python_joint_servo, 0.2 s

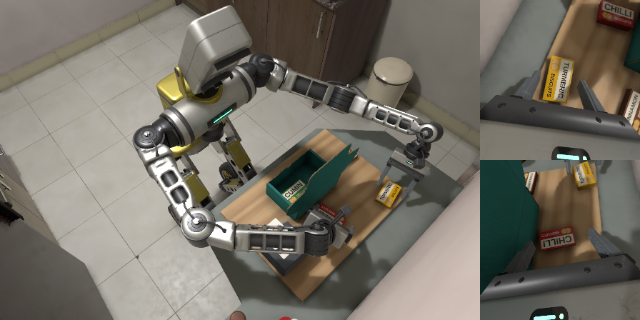R joints 88 15 -85 58 -54 69 -64, 541 47 81, -13 70 -70, 99 17 -1, 104. L joints 72 33 -39 43 -97 98 -76, 600 284 45, 9 -57 -82, -99 -16 0, 73. Torso joints 222. Base. Camera 657 -406 1025, -41 35 -84, 68 73 -3
right.servo_j([1.536, 0.260, -1.491, 1.010, -0.942, 1.208, -1.110])
right.gripper.move(0.104)
left.servo_j([1.253, 0.575, -0.672, 0.745, -1.686, 1.702, -1.335])
left.gripper.move(0.073)
torso.move(0.222)
base.move(0.000, 0.000, 0.000)

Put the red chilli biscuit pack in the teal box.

left.servo_j([1.230, 0.568, -0.676, 0.746, -1.687, 1.676, -1.341])
